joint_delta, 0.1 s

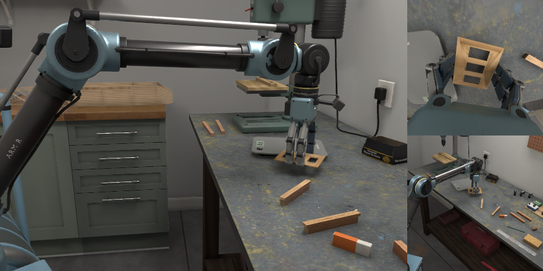R joints -64 36 93 -1 90 43, 623 749 42, 0 0 -100, 36 -93 0, 93. Camera 1149 -34 354, -73 62 -28, 64 76 0

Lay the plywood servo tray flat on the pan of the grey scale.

R472521458499496488490
